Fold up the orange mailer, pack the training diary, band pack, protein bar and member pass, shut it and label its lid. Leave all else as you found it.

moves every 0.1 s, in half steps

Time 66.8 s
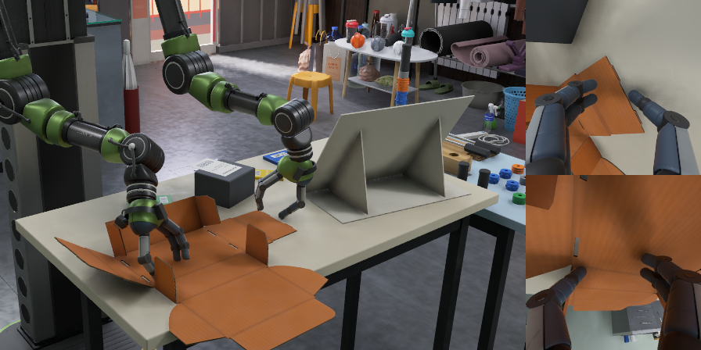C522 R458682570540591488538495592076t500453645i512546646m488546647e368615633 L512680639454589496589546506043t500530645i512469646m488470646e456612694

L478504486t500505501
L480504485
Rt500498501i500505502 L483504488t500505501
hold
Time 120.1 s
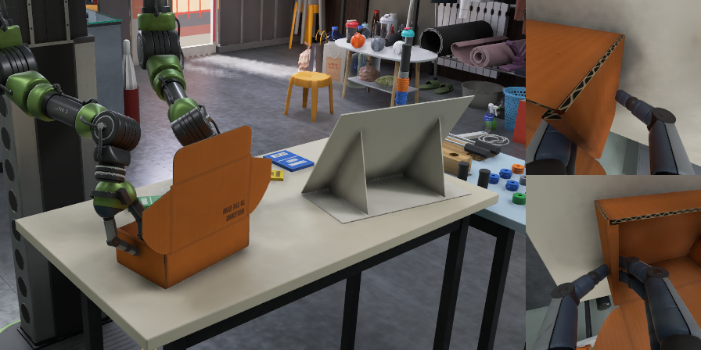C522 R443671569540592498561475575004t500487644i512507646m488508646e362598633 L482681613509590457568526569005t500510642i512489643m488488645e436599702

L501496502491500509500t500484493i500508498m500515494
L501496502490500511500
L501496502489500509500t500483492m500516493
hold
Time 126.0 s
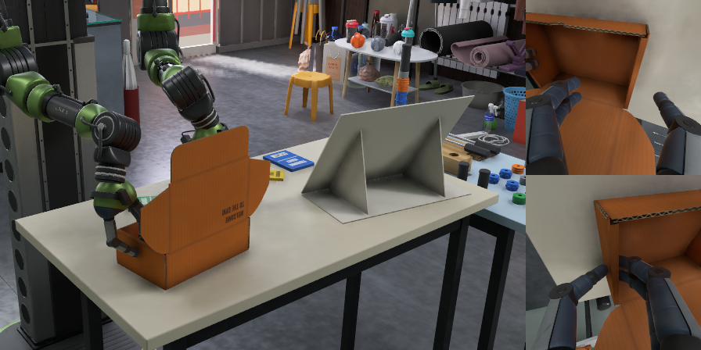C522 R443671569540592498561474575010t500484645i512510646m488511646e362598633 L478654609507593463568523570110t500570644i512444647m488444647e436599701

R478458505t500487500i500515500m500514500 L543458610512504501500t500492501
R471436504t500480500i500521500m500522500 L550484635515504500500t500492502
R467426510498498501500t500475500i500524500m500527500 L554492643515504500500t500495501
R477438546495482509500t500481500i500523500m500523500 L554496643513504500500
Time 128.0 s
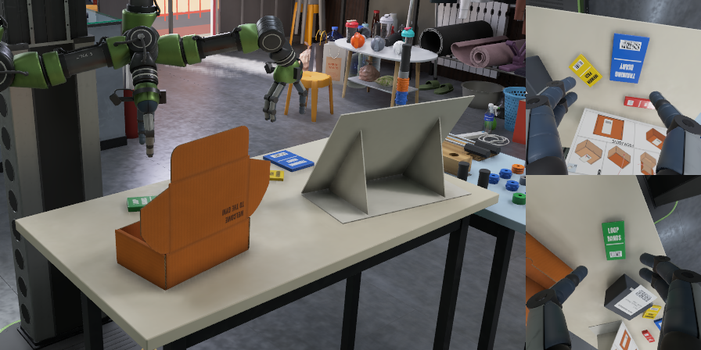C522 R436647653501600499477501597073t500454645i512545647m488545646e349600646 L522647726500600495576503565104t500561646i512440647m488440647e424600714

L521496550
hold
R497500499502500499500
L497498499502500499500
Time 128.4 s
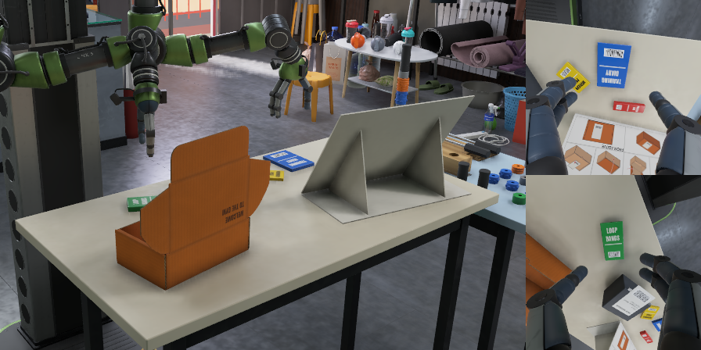C522 R436647653500600500476500597073t500454645i512545647m488545646e349600646 L526646735500600500577500564104t500561646i512440647m488440647e427600714

hold
hold
hold
hold
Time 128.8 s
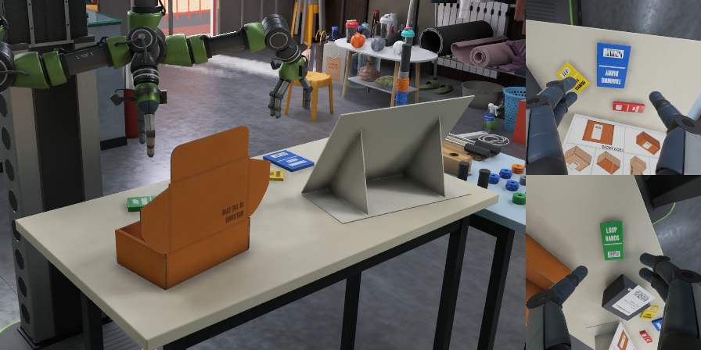C522 R436647653500600500476500597073t500454645i512545647m488545646e349600646 L526646735500600500577500564104t500561646i512440647m488440647e427600714

R496498500 L496498500
hold
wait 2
R497500499
R497508499e500510500 L497508499e500510500
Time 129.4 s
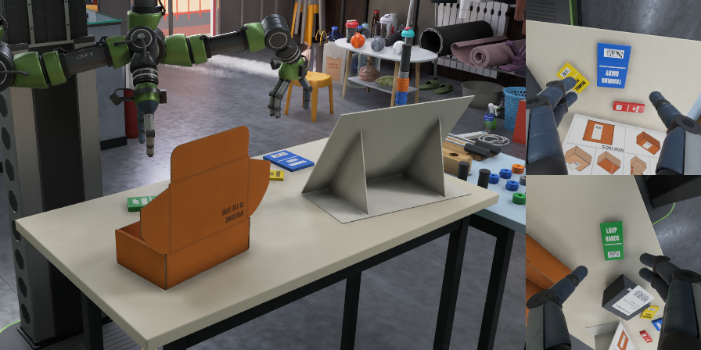C522 R436647653500600500476500597073t500454645i512545647m488545646e349600646 L526646735500600500577500564104t500561646i512440647m488440647e427600714

R497524499e500526500 L497524499e500526500
R497544499e500542500 L497544499e500542500
R497560499e500550500 L497558499e498550501
R498562501e498552501 L497560499e498552501
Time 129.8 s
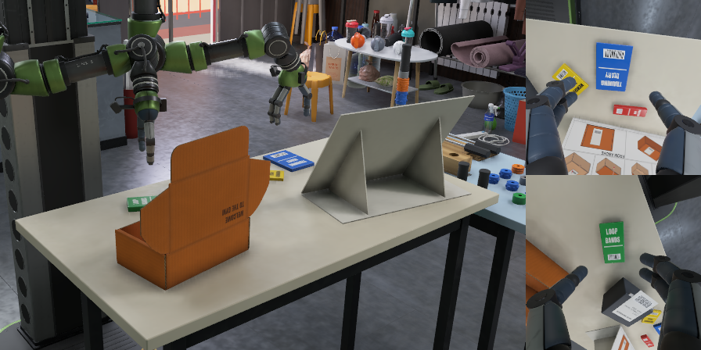C522 R436653653500600500476500597073t500454645i512545647m488545646e349606646 L526653735500600500577500564104t500561646i512440647m488440647e427606714

R498558501e500552500 L497556499e498552501
R496552502e500552500 L498550501e500552500
R496548500e500552500 L496546502e500552500
R496536500e500552500 L496534502e500552500
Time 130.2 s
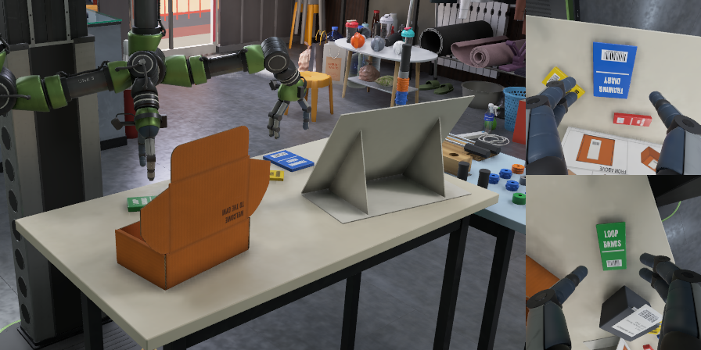C522 R436663653500600500476500597073t500454645i512545647m488545646e349615646 L526662735500600500577500564104t500561646i512440647m488440647e426615714

hold
L497506499
hold
R498500501 L498500501
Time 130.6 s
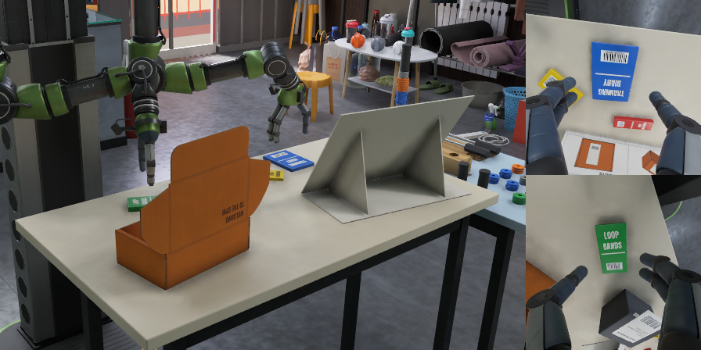C522 R436665653500600500476500597073t500454645i512545647m488545646e349619646 L525665735500600500577500564104t500561646i512440647m488440647e426619714

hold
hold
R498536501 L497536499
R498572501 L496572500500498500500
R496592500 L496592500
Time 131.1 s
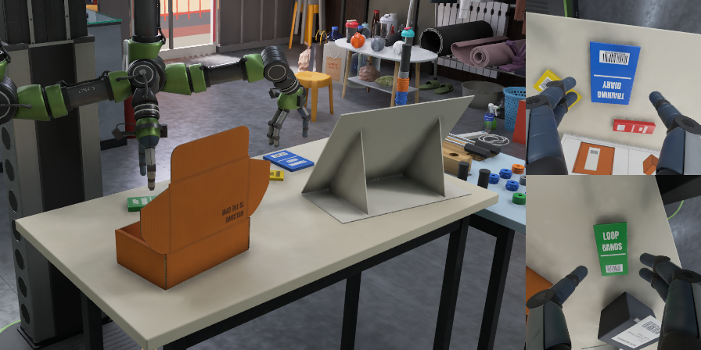C522 R436668653500600500476500597073t500454645i512545647m488545646e349619646 L526668735500600500576500564104t500561646i512440647m488440647e426619714

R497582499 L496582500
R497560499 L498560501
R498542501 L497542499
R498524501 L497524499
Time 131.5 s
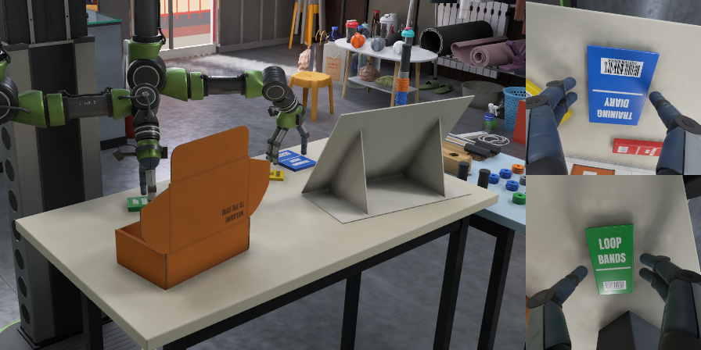C522 R436682653500600500476500597073t500454645i512545647m488545646e349619646 L525682735500600500576500565104t500561646i512440647m488440647e426619714

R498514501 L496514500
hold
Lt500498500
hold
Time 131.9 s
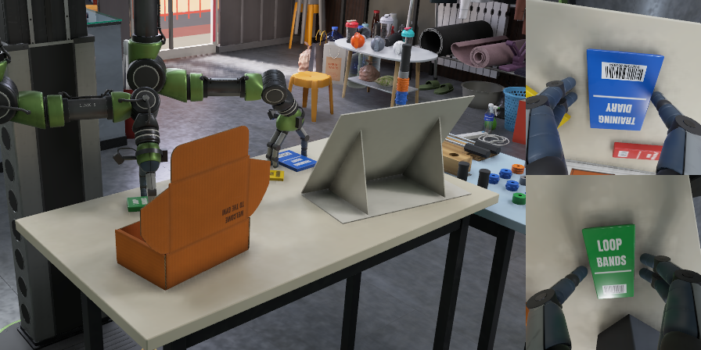C522 R436684653500600501476500597073t500454645i512545646m488545646e349619646 L525684735500600500576500565105t500563645i512440647m488440647e426619714

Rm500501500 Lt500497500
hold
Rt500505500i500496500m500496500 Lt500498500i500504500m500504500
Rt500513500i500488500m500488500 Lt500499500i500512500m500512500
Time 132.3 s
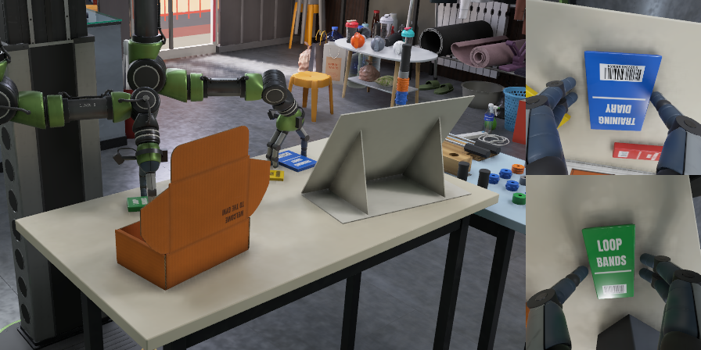C522 R436684653500600501476499597070t500457645i512544646m488544646e349619646 L525684735500600500576500565103t500562645i512441647m488442646e427619714

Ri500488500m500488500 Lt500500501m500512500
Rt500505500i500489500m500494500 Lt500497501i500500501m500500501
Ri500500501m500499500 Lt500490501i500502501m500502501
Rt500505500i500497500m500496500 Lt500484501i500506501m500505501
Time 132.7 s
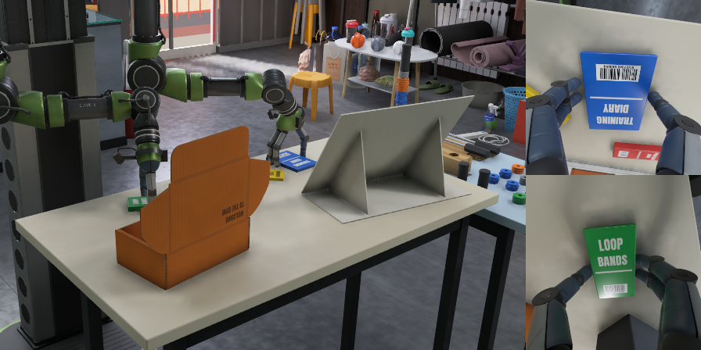C522 R436684653500600500476500597058t500463645i512537647m488537646e349619646 L525684735500600500576500565091t500556646i512447647m488448647e427619714

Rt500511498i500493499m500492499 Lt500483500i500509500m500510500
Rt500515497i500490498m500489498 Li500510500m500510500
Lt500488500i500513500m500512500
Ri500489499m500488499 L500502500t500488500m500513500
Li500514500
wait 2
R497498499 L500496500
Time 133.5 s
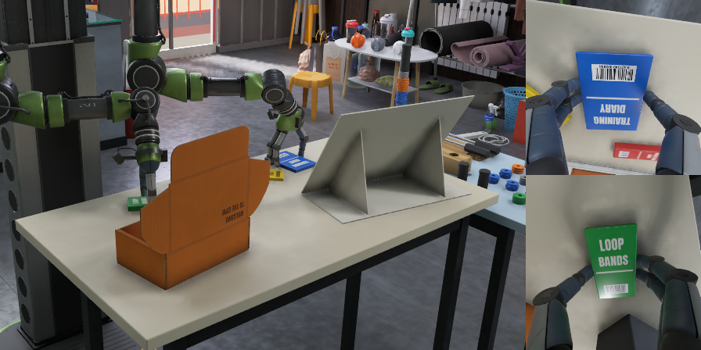C522 R436684653500600501476499597055t500465645i512537646m488537646e349619646 L525684735500600500576500565085t500551646i512448647m488449647e427619714

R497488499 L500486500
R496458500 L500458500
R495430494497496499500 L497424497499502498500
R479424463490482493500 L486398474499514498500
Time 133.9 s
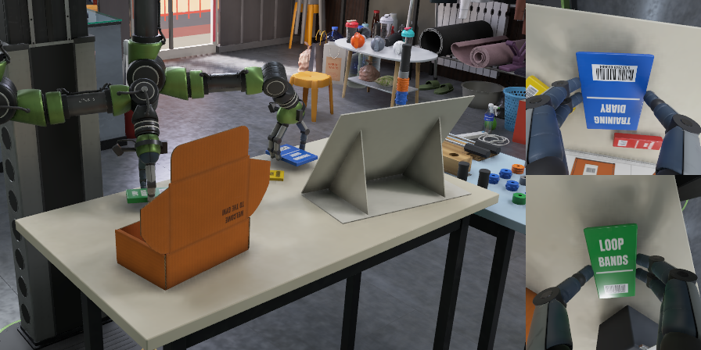C522 R436676653501600500475500597055t500465645i512537646m488537647e348619646 L525676734500600500576500564085t500552646i512449647m488450647e426619714

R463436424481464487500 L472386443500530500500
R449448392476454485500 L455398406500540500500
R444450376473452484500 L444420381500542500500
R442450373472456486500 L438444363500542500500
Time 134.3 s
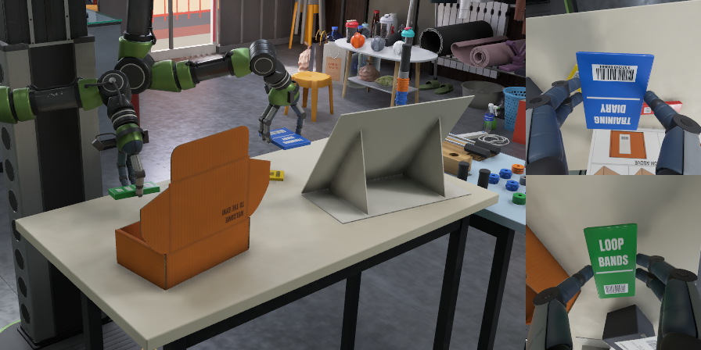C522 R428667634511599488452515586055t500465645i512537647m488537647e331618642 L518660718501600500589499546085t500552646i512449647m488450647e419618715

R443450374470456487500 L437460357500540500500
R445452378466454489500 L436472355498538501500
R449456387465454492500 L435480356498538501500
R464468422473466493500 L436486354498538501500
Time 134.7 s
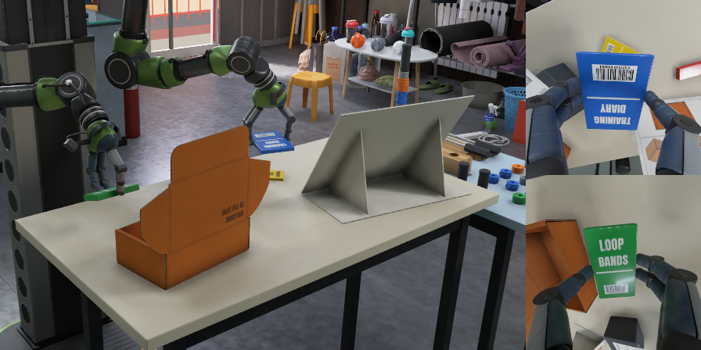C522 R420660616520595477435531569055t500465645i512537647m488537647e312613648 L509655696501600501596499528085t500552646i512449647m488450647e413617722

L433490353499536503500
R495494489 L435492352499536503500
L437496351496536502500
L437498351496536502500
